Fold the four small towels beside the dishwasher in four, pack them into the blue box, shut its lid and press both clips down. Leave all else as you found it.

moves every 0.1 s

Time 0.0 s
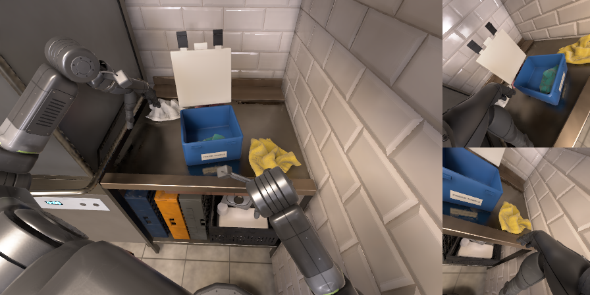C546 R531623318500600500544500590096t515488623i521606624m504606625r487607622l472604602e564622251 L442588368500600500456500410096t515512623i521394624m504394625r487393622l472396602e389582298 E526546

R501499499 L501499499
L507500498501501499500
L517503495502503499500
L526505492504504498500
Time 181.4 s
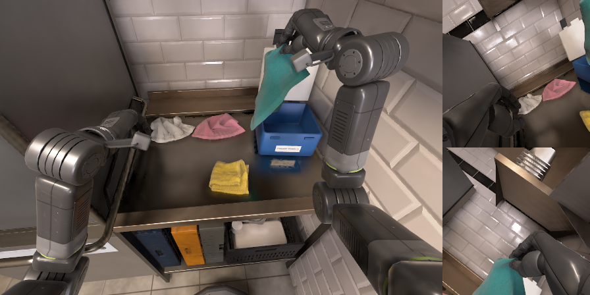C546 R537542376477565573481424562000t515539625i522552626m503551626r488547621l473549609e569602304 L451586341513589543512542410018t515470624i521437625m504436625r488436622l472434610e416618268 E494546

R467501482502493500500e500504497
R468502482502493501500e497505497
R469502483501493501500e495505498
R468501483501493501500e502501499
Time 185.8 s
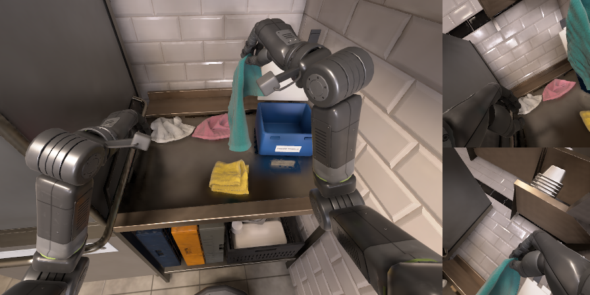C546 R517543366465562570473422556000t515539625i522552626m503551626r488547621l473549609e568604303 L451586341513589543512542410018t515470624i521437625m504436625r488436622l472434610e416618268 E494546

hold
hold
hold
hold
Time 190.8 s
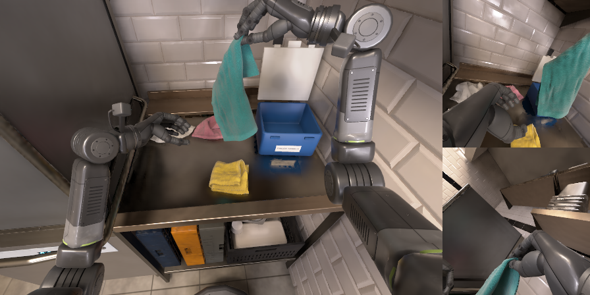C546 R512532365424558530446419522000t515540625i522553626m503551626r488547621l473549609e573590310 L475592352585551513511506401045t515484624i521423625m504423625r488423622l472421610e424623265 E494546

R498494500501489500500 L510505508498504486500e502502496
R498493500500489500500 L511505508499504486500e500501497
R498494500500489501500 L510505507499503487500e503502497
R498494499501491501500 L507504505499502489500e503502499
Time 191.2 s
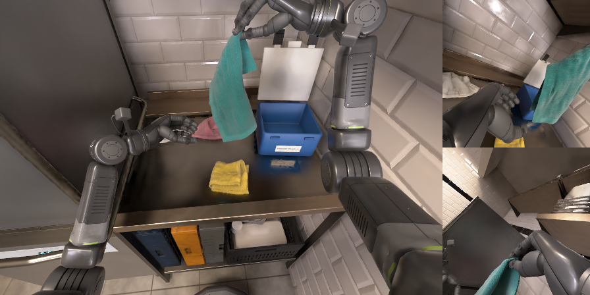C546 R511530365420557517444418512000t515540625i522553626m503551626r488547621l473549609e571585313 L480594356594532507506502400045t515484624i521423625m504423625r488423622l472421610e425624264 E494546

R498496498501495500500 L505502503499501493500e500501500
R499498498500498500500 Le499500500
R500498498500499500500 L501498499500500499500
hold
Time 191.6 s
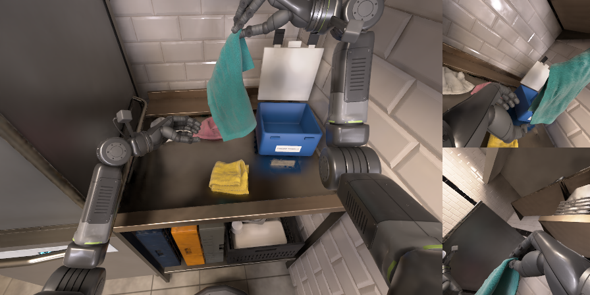C546 R511530365419557513444418509000t515540625i522553626m503551626r488547621l473549609e570583314 L482595357596526505505500400045t515484624i521423625m504423625r488423622l472421610e425624263 E494546

hold
hold
hold
L499499498
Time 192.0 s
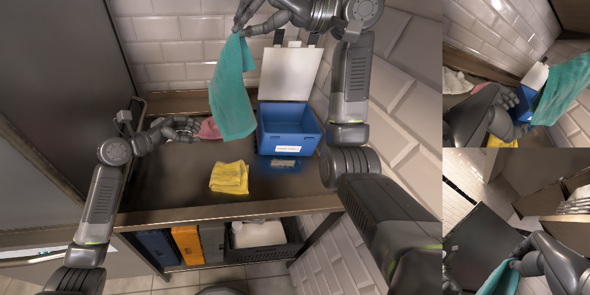C546 R511530365419557513443418509000t515540625i522553626m503551626r488547621l473549609e570583314 L482595357596526505505500400045t515484624i521423625m504423625r488423622l472421610e425624263 E494546

L498499498
hold
hold
hold
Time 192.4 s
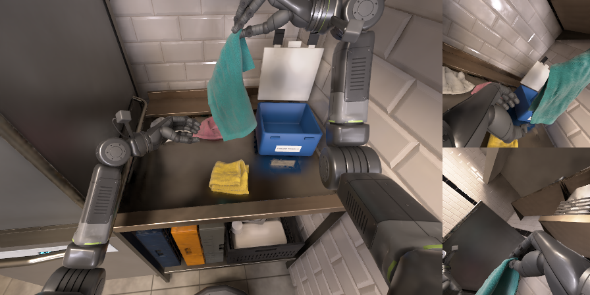C546 R511530365419557513443418509000t515540625i522553626m503551626r488547621l473549609e570583314 L482595357596526505505500400045t515484624i521423625m504423625r488423622l472421610e425624263 E494546

hold
hold
hold
hold
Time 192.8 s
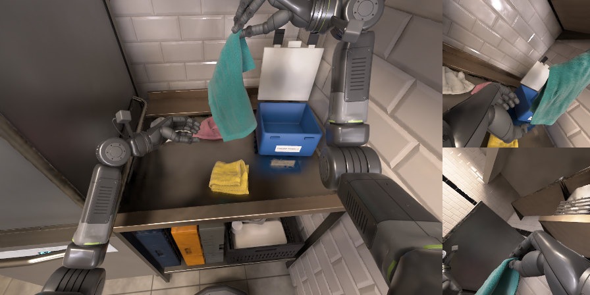C546 R511530365419557513443418509000t515540625i522553626m503551626r488547621l473549609e570583314 L482595357596526505505500400045t515484624i521423625m504423625r488423622l472421610e425624263 E494546

hold
hold
hold
hold
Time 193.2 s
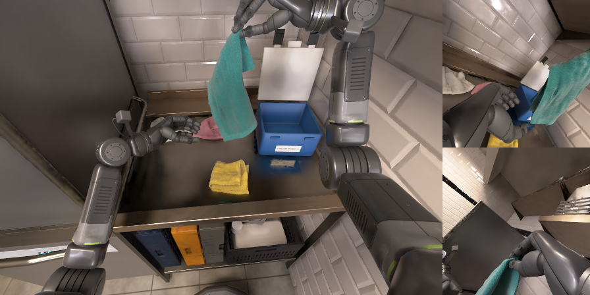C546 R511530365419557513443418509000t515540625i522553626m503551626r488547621l473549609e570583314 L482595357596526505505500400045t515484624i521423625m504423625r488423622l472421610e425624263 E494546

hold
hold
L501499499t500499500m500501500r500501500l500499500
L503501499t500493500i500506500m500505500r500506500l500505500
L506503499t500489500i500510500r500510500l500510500
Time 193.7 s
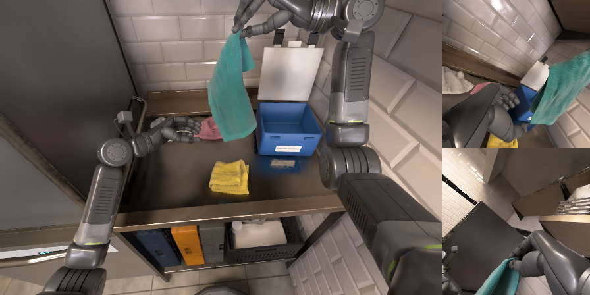C546 R511530365419557513443418509000t515540625i522553626m503551626r488547621l473549609e570583314 L483595357596526505505500400039t515480624i521426625m504426626r488426622l472424610e425624263 E494546

L509504498t500495500i500507500m500505500r500505500e497499500
L512505498t500496500i500504500m500505500r500505500l500504500e492498500
L512506498t500498500i500502500m500505500l500502500e497499500
L512506498t501492498i500504499m500502499
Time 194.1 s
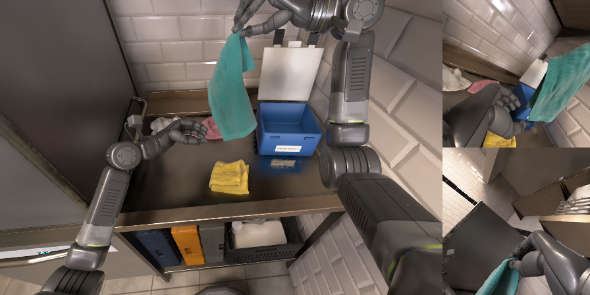C546 R511530365419557513443418509000t515540625i522553626m503551626r488547621l473549609e570583314 L488598357596526505505500400027t515474624i521433625m504432625r488432622l472431610e424624263 E494546

L513506498t500499500i500501500m500502500
R500499499 L513506499t501494498i500503499m500503499e501500501
L512505499t501486496i500507498m500505499e497498502
L512505499t500499500i501500500m500501500e498499502
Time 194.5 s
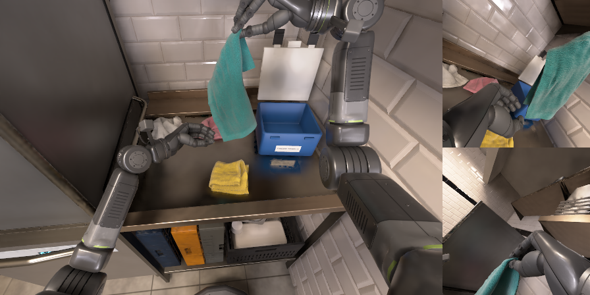C546 R511530365419557513443418509000t515540625i522553626m503551626r488547621l473549609e569583314 L493601357596526505505500400011t516464621i521438624m504436624r488433622l472431610e425624263 E494546

L513504498t500495499i500502500m500501500
L513502499t499510503i500495502m500498501
L513499499
L514497500e502497506
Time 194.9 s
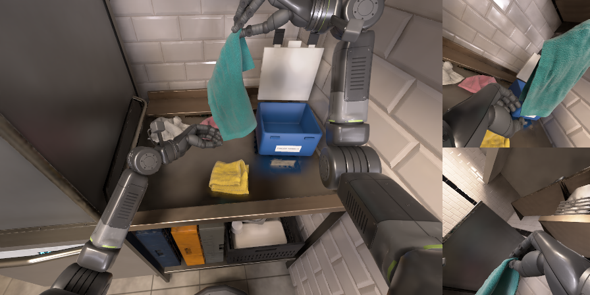C546 R511529365419557513443418509000t515540625i522553626m503551626r488547621l473549609e569583314 L499602357596526505505500400022t515471624i521434625m504434625r488433622l472431610e427625263 E494546

L513496500e499495508
L511495500e499495507
L509495499e499496506
L506496499e497496506
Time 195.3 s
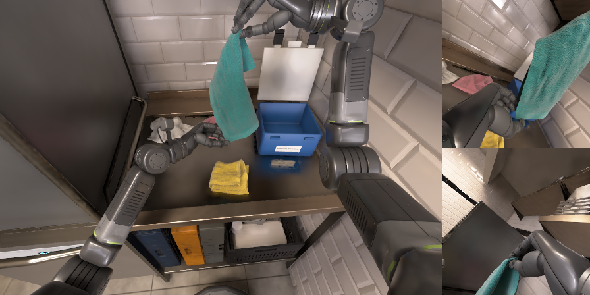C546 R511530365419557513443418509000t515540625i522553626m503551626r488547621l473549609e569583314 L504601357596526505505500400023t515472624i521434626m504434625r488433622l472431610e427623266 E494546

L502497499
hold
hold
hold
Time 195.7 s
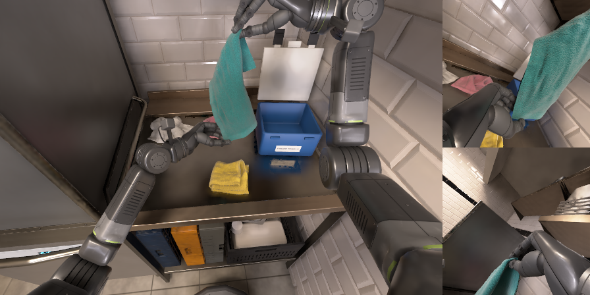C546 R511530365419557513443418509000t515540625i522553626m503551626r488547621l473549609e569583314 L504600357596526505506500400023t515472624i521434626m504434625r488433622l472431610e426622267 E494546

hold
hold
hold
hold
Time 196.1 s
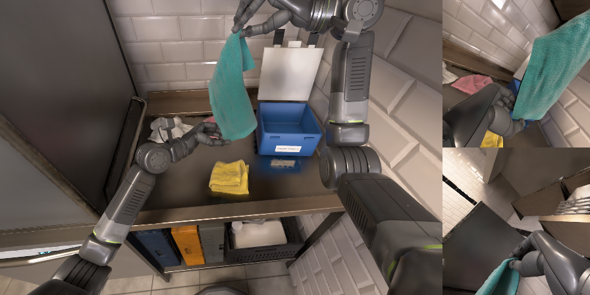C546 R511530365419557513443418509000t515540625i522553626m503551626r488547621l473549609e569583314 L504600357596526505506500400023t515472624i521434626m504434625r488433622l472431610e426622267 E494546

hold
hold
hold
hold
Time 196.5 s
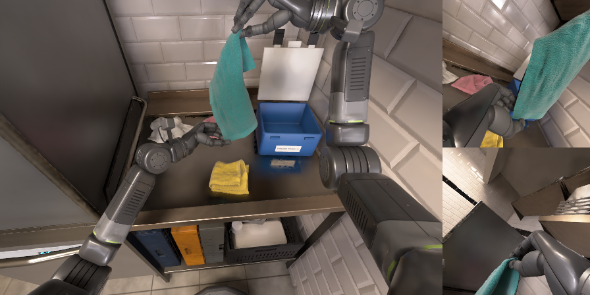C546 R511530365419557513443418509000t515540625i522553626m503551626r488547621l473549609e569583314 L504600357596526505505500400023t515472624i521434626m504434625r488433622l472431610e426622267 E494546

hold
hold
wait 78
Lt500495500i500506500m500505500r500505500l500506500
hold
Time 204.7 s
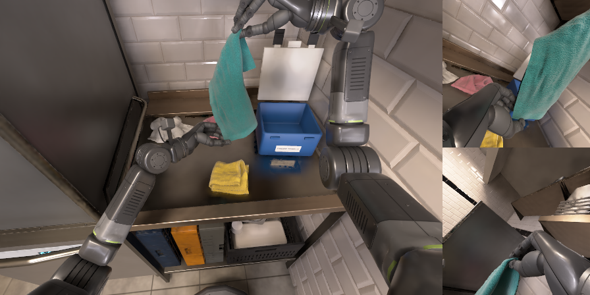C546 R511530365419557513443418509000t515540625i522553626m503551626r488547621l473549609e569583314 L504600357596526505505500400022t515472624i521435626m504435625r488434622l472432610e426622267 E494546

L500498499t500495500i500506500m500505500r500505500l500506500
Lt500496500i500506500m500505500r500505500l501507500
Lt500496500i500506500m500505500r500505500l500506500
L499499499t500496500i500506500m500505500r500505500l500507499
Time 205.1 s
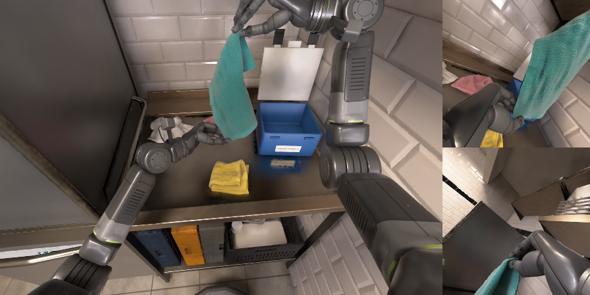C546 R511530365419557513443418509000t515540625i522553626m503551626r488547621l473549609e569583314 L505600357596526505506500400008t515466624i521443626m504442625r488441622l472441610e426622267 E494546

Lt500496500i500507500m500505500r500506500l500506499
Lt500496500i500506499m500505500r500505500l500506500
Lt500495500i500507498m500506500r500506500l501505500
Lt500494500i500507498m500506500r500506500l501504500
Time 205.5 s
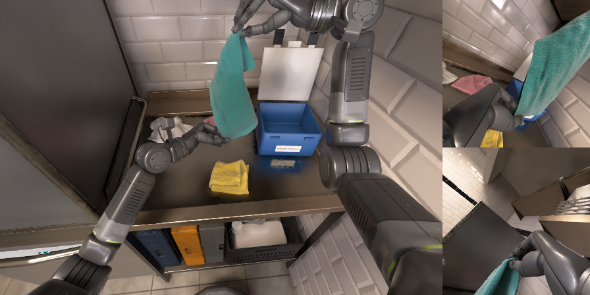C546 R511530365419557513443418509000t515540625i522553626m503551626r488547621l473549609e569583314 L504600357596526505505500400001t515465625i521449626m504448626r488447622l472448609e426622267 E494546

Lt500497499i500503499m500506500r500506500
Lt502482494i499510496m500504497
Lt504469486i498517492m501507495
Lt506457479i497522489m501509494
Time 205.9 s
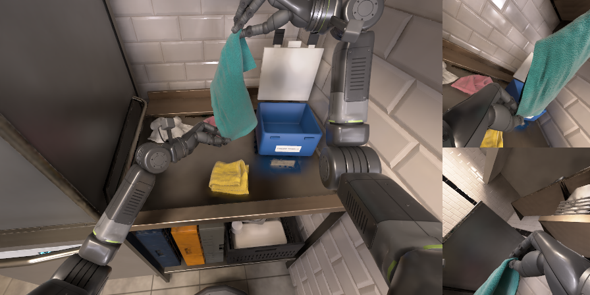C546 R511530365419557513443418509000t515540625i522553626m503551626r488547621l473549609e569583314 L504600357596526505505500400000t514465625i521451625m504452625r488453622l473451609e426622267 E494546

Lt506458479
L500498499
hold
L500497499
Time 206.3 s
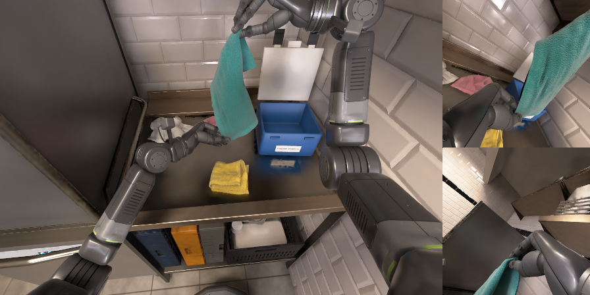C546 R511530365419557513443418509000t515540625i522553626m503551626r488547621l473549609e569583314 L504600357596526505506500400000t513460625i522449626m502452624r488453622l473451609e426622267 E494546

hold
hold
hold
hold
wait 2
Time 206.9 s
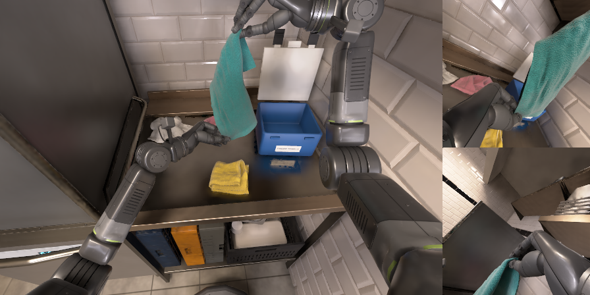C546 R511530365419557513443418509000t515540625i522553626m503551626r488547621l473549609e569583314 L504600357596526505505500400000t513460625i522449626m502452624r488453622l473451609e426622267 E494546

R500501498500502499500 L496495497501499503500
R501505497499505498500 L492491496502497507500
R503508496499507497500 L489487495503494510500
R504509496499508497500 L488485494504493512500
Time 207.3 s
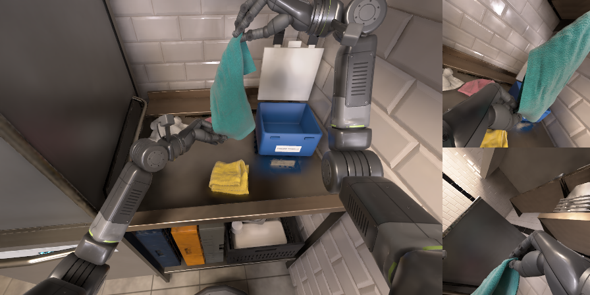C546 R512532364422560517442420514000t515540625i522553626m503551626r488547621l473549609e572586312 L502597356593535511510503401000t513460625i522449626m502452624r488453622l473451609e425622267 E494546

R504509496499509497500 L487484494504493512500
R503510497499509497500 L486484494503493512500
R503510497499508497500 L486484494503493513500
R503510497498508496500 L486484495504493513500
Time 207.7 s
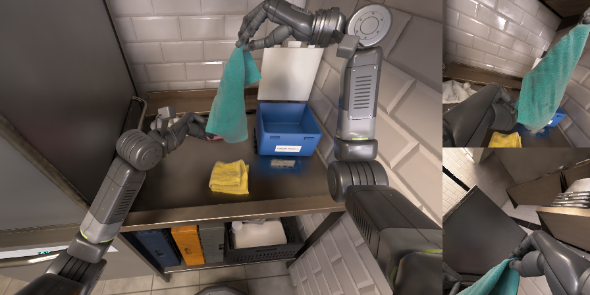C546 R513537364427563526441423523000t515540625i522553626m503551626r488547621l473549609e575590309 L495591355583551523520511403000t513460624i522449626m502453624r488453622l473451609e423620270 E494546

R503510497498509496500 L487485495504493512500
R503510496499509497500 L487485494504493512500
R504510496499509497500 L487485493503493513500
R503510496499509496500 L487485494503493513500
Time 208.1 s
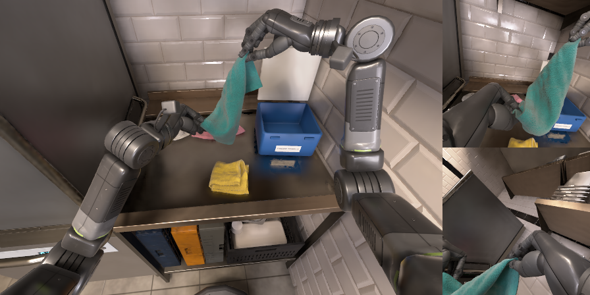C546 R516542363435568534441426533000t515540625i522553626m503551626r488547621l473549609e579594306 L489585353569564534527521406000t513460624i522449626m502453624r488453622l473451609e421616274 E494546

R502512496499508496500 L486485495504494512500
R500514497498508496500 L485484495505495512500
R498517497496507495500 L483484495506496513500
R496519496495506494500 L482484495508498513500
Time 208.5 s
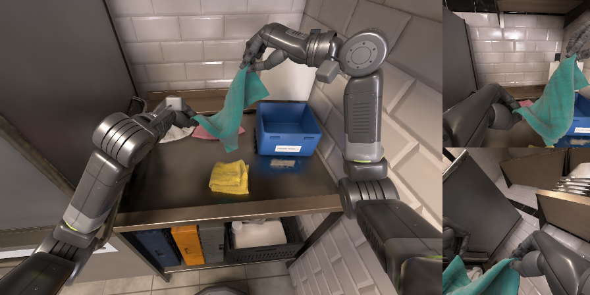C546 R516549363444573539441432543000t515540625i522553626m503551626r488547621l473549609e582596304 L482579352553572544530533410000t513459624i522449626m502453624r488453622l473451609e418611279 E494546

R495521496495506494500 L481484495508499512500
R495521496495506494500 L480484496508498512500
R495522497494506493500e497506497 L480484496509498512500
R495522497494506493500e496506498 L481484496509499512500
